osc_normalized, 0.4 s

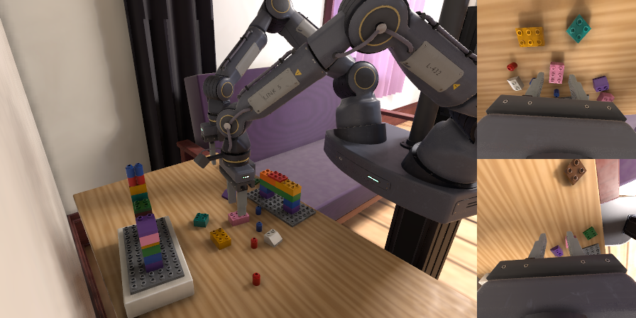R 520 -220 85, 0 0 -100, -100 -2 0, 41. L 540 -8 53, 0 0 -100, 9 -100 0, 50. Base. Camera 721 558 455, -29 -86 -42, -95 32 -1

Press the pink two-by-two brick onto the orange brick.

[0.000, 0.000, 0.000, 0.000, 0.000, 0.000, 0.26, 0.014, 0.003, -0.172, 0.000, 0.000, 0.000, 0.09, 0.000, 0.000, 0.000]
